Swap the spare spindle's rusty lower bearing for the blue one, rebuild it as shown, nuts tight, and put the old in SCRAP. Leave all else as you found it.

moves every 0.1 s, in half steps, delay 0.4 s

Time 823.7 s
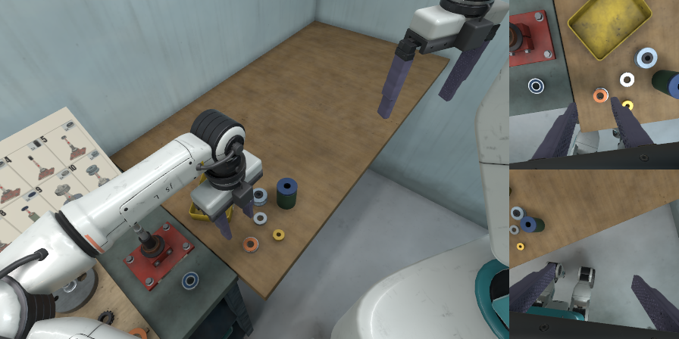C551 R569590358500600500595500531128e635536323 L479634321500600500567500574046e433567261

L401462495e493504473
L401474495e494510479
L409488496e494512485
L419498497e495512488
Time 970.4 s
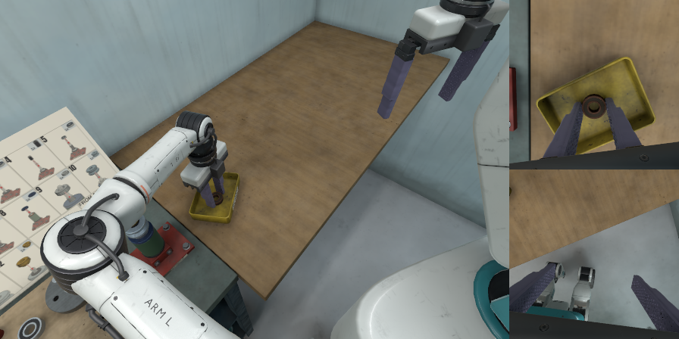C551 R569590358500600500595500531128e635536323 L461664356500600500546500589047e439583285

L500478500
L500456500e504476498
L500432500
L502422498
L504424496
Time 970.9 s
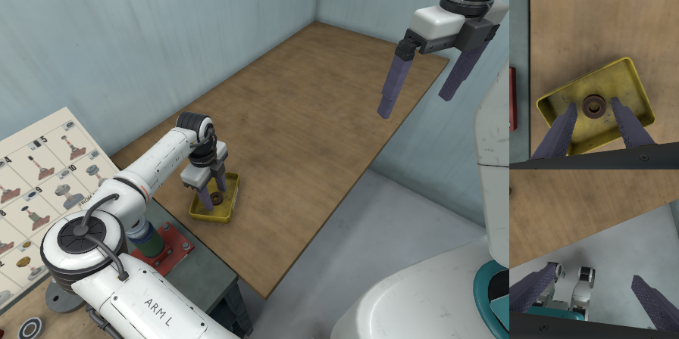C551 R569590358500600500595500531128e635536323 L461663356500600500546500589058e439582285

L510428483
L520434464
L532440442
L539448429e487470455
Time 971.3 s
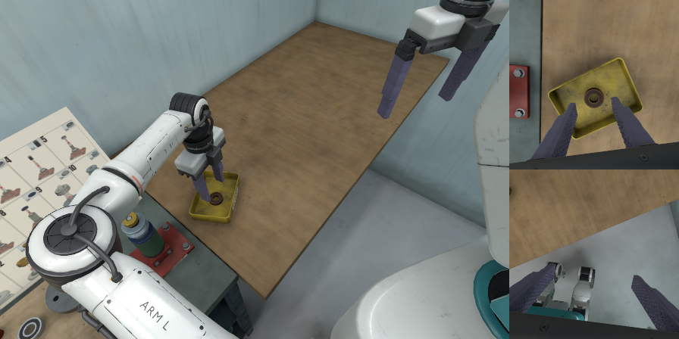C551 R569590358500600500595500531128e635536323 L461650356500600501546500589058e440577284

L540458425e487474455
L541470429e488484461
L534480440
L522490459
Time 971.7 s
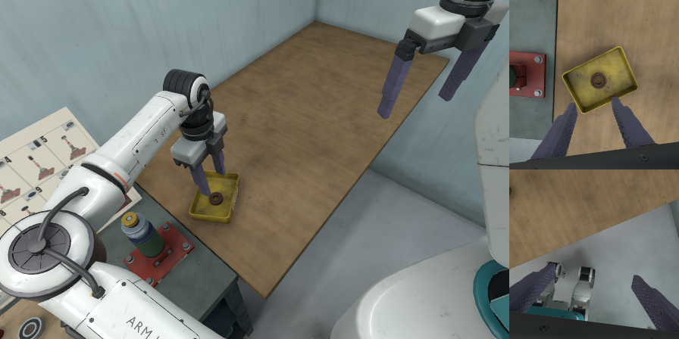C551 R569590358500600500595500531128e635536323 L465635348500600501546499589058e438571278

L514496476
hold
hold
hold
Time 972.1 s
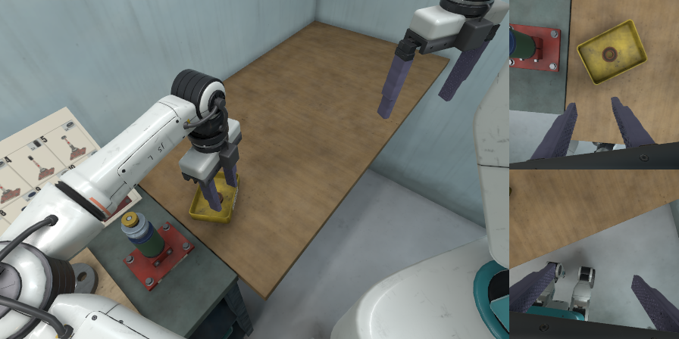C551 R569590358500600500595500531128e635536323 L474628333499600501546499589058e435567268

hold
hold
hold
hold
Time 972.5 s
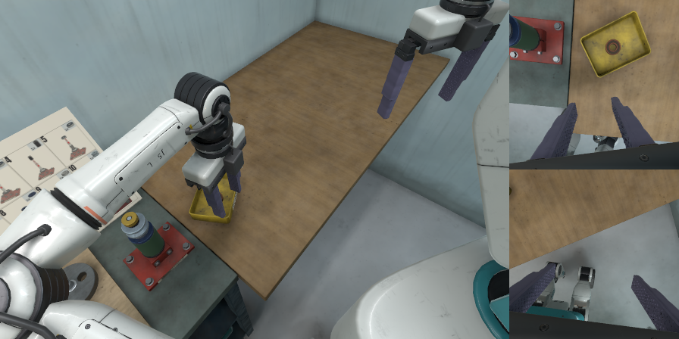C551 R569590358500600500595500531128e635536323 L475627330500600501546500589058e435566267

hold
hold
hold
hold
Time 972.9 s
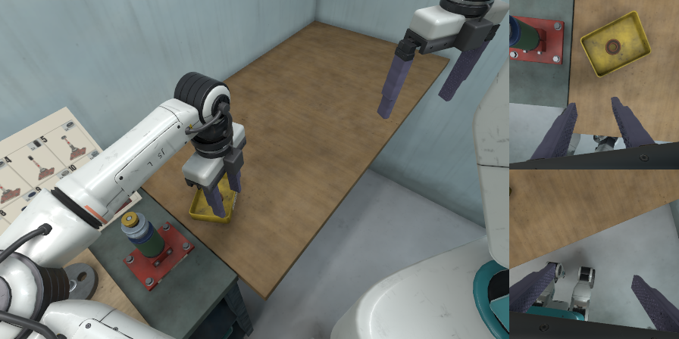C551 R569590358500600500595500531128e635536323 L475627330500600500546500589058e435566267

hold
hold
hold
hold
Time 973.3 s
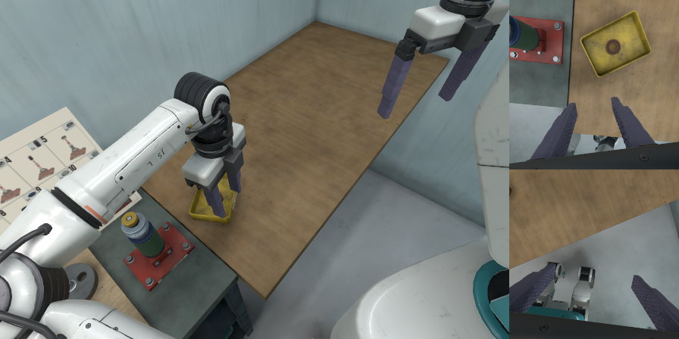C551 R569590358500600500595500531128e635536323 L475627330500600500546500589058e435566267

done
